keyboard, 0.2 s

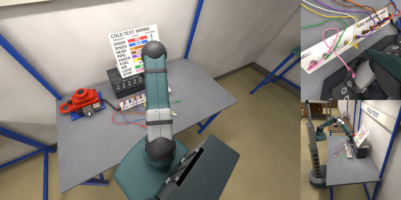R 21 730 748, 44 67 60, -63 71 -33, 2, tips 18 34 106, 18 57 108, 7 45 63. Base. Head -46 54. Camera 849, 0 81 59, 100 0 0

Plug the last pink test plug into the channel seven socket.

> a2 w4 x2
